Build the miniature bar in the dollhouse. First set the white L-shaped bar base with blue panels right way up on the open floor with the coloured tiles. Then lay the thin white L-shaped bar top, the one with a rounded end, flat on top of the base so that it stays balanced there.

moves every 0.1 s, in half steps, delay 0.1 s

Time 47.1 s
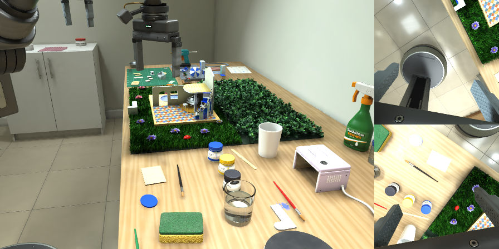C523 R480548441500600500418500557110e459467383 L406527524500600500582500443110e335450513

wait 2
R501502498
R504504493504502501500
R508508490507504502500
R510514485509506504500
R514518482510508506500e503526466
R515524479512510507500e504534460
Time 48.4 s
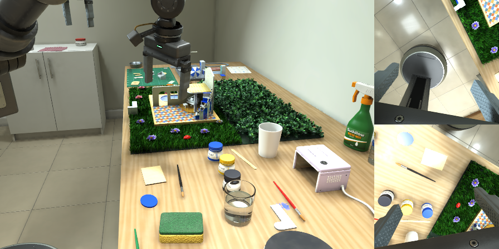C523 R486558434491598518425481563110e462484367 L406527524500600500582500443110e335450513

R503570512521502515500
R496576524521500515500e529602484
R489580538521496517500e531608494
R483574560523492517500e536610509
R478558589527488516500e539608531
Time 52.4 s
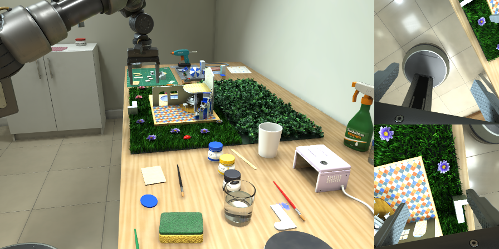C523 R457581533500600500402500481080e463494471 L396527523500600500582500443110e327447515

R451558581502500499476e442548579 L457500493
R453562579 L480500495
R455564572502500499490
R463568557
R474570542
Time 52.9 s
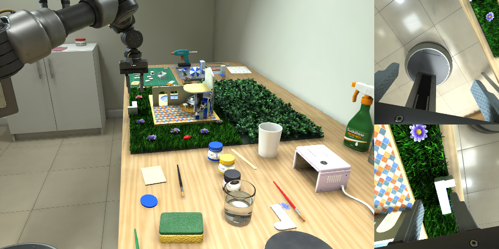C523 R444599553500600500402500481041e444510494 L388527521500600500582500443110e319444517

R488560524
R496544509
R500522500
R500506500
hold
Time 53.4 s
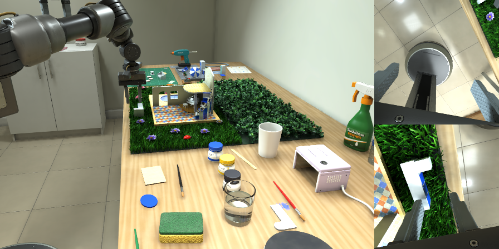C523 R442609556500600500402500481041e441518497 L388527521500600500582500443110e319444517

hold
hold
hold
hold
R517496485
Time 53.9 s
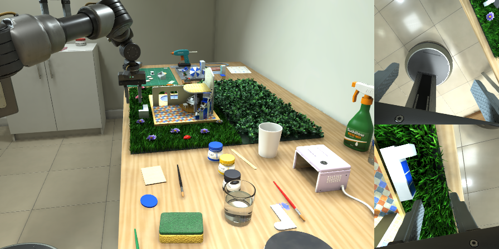C523 R442609557500600500402500481041e441518497 L388527521500600500582500443110e319444517

R536494472
R553492459
R558494454
R548502462e539490469
R531508475498500501500
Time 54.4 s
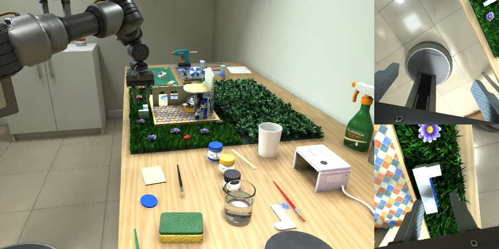C523 R453607548500600501402500482041e451515491 L388527521500600500582500443110e319444518

R511508489
hold
hold
hold
R500516500
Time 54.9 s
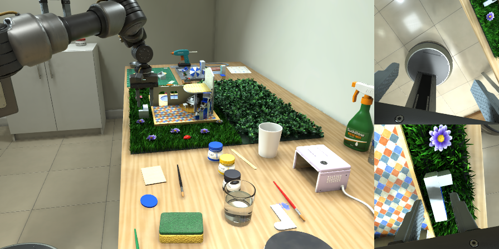C523 R455609546500600500402500481041e453515489 L388527521500600500582500443110e319444518

R500534500
R500538500
R501526502
R500514500
hold
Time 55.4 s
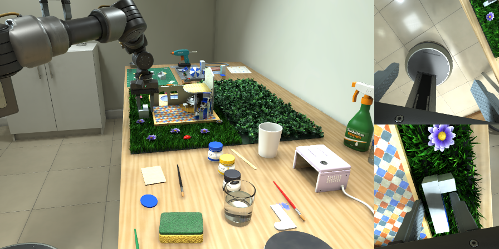C523 R455615546500600500402500482041e453520489 L388527521500600500582500443110e319444517

hold
R500498500500502500476
hold
hold
hold
hold
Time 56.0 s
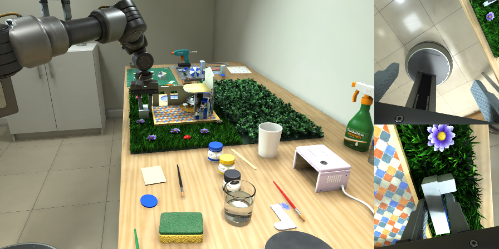C523 R455615546500600500402500482021e453520490 L388527521500600500582500443110e319444518

R500500500502500499495
R500496500
R502476499
R504454499
R510450497
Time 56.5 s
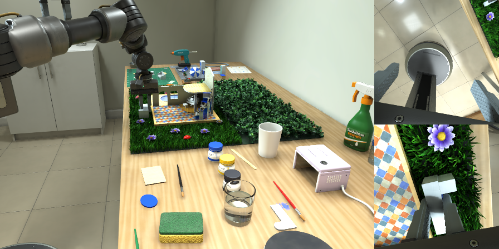C523 R456614546500600500402500482019e454519489 L388527521500600500582500443110e319444517

R514460496
R512478497
hold
hold
hold
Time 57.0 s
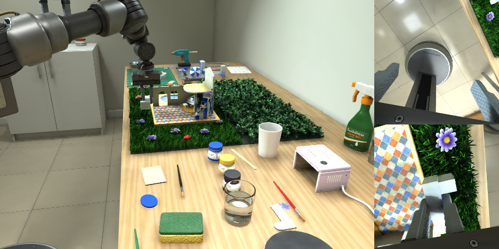C523 R458606546500600500402500482019e455514487 L388527521500600500582500443110e319444518

R500498500
hold
hold
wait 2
R526500495
R553500490
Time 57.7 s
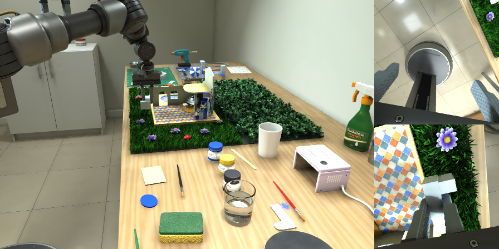C523 R458605546500600500402500482019e455514487 L388527521500600500582500443110e319444517

R579504485
R589512483
R571528485e504542501
R541538491e503548503
R515534496e498536507 Le500500500
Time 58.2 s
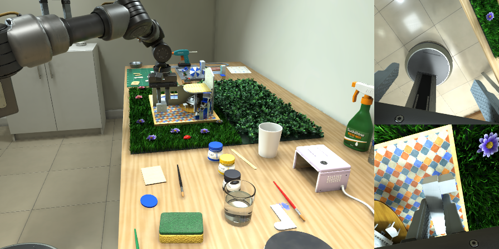C523 R476608542500600500402500482019e458519486 L388527521500600500582500443110e319444518

R504522499500500500521
R498512501
hold
hold
R500496500
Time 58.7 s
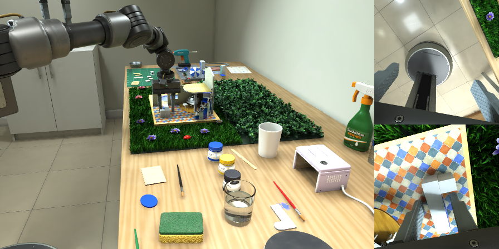C523 R478613542500600500402500482040e457524486 L388527521500600500582500443110e319444517

R500472500
R502444493500498500504
R517436464499488498500
R535448431499478498507
R550470406500470500500
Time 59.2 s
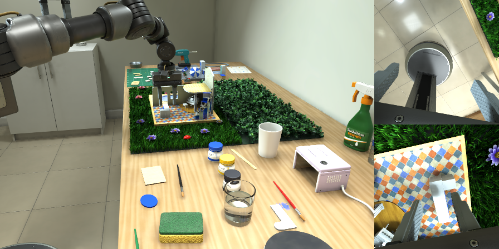C523 R480603538501600500403501477050e460517483 L388527521500600500582500443110e319444518

R558490391500466500506e568464397
R562500382499464498500
R558500383499464498507e558488390
R558498385499464498500e550498392
R560498385499464498506
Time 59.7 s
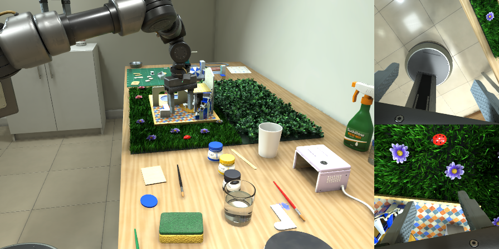C523 R495601509502600501414502448064e478509456 L388527521500600500582500443110e319444517

R562500384499464498500e534504394
R560500385499466496506e527506398
R560500385497464497500e519504400
R560498385497464497507e514508403
R560500385498464499500e509516402
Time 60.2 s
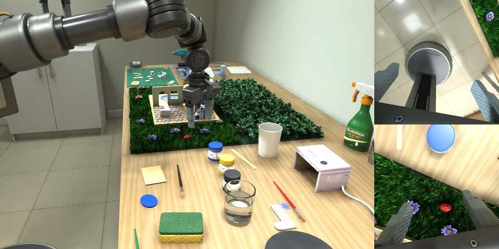C523 R512601480504600501435504424082e486510429 L388527521500600500582500443110e319444518

R560500385499464496506
R560500385499464496500
R560500385497464497505
R560500385497464497500e494518431
R561502387497464497504e494524438
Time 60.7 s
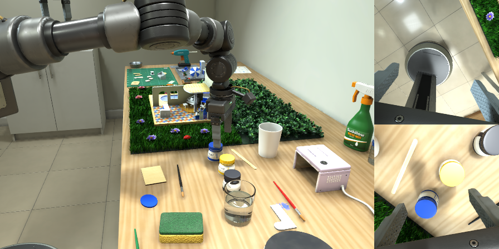C523 R528601450506600502463504407094e487513405 L388527521500600500582500443110e319444518

R560506385497462497500
R560510385497462497500
R560514385497464497500e496526468
R559516387497464497500e497526480
R559518387497464497500e503528495
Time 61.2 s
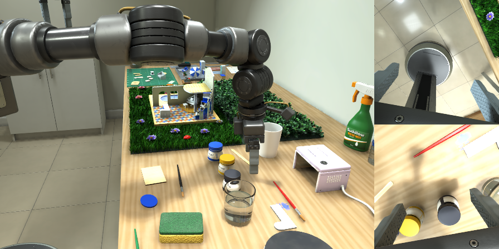C523 R544603420508600502495503400098e486519392 L388527521500600500582500443110e319444518

R558522391497464495500e507536517
R551540404497470497500e514544544
R542556423497476497500
R529554455497484497500
R514546482498492499500
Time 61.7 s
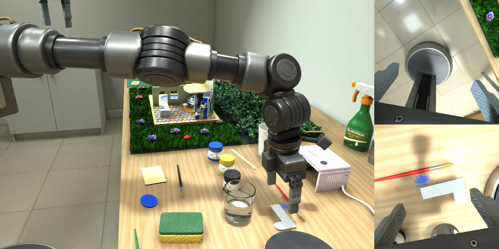C523 R556613396509600503521501402098e488529399 L388527521500600500582500443110e319444518

R503528497
R500510500
hold
hold
hold
hold
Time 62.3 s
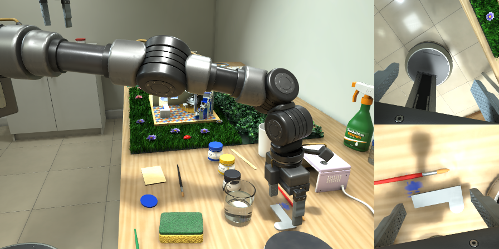C523 R557618394510600502523500403098e488535402 L388527521500600500582500443110e319444518

R498516499
R493530498501502498500
R493532498
R498522499500502500483
R500514500
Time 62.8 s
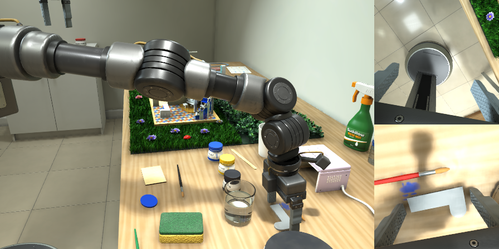C523 R557623394511599503522500402098e487536399 L388527521500600500582500443110e319444518

hold
hold
R500500500500500500495
R500478500
R501452502
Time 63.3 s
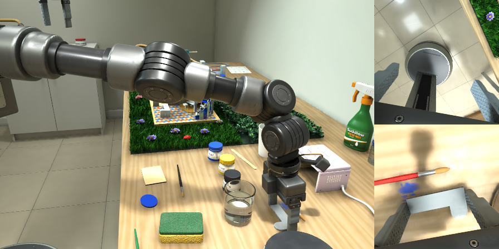C523 R556624394510599502521500402084e488538400 L388527521500600500582500443110e319444518

R495430512
R482426525
R465440555
R450456584
R442468600
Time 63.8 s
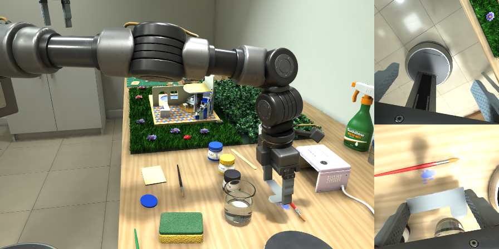C523 R552608402511599502521500402084e486527392 L388527521500600500582500443110e319444518

R437474606
R436480610501502502500
R436484610
R435488613
R434492611e510486539
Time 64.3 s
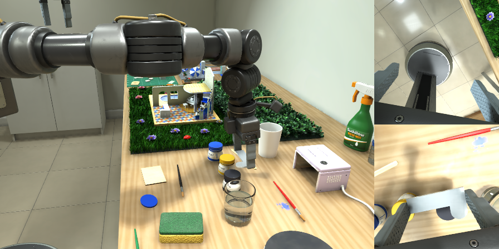C523 R536602429511599502521500402084e485523387 L388527521500600500582500443110e319444518

R434496611e512478553
R436500610501502502500e512476559
R435500613e511474572
R436500610
R436500608
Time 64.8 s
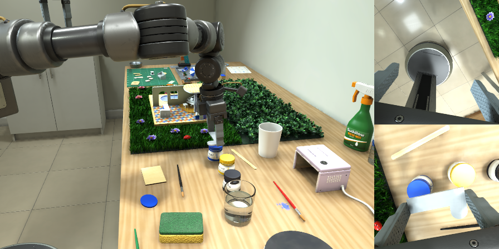C523 R519601457511599502520500402084e488518401 L388527521500600500582500443110e319444517

R436500610e503480588
R436500610e497474598
R436500610500502500500e493480597
R436500608e487488601
R436500610
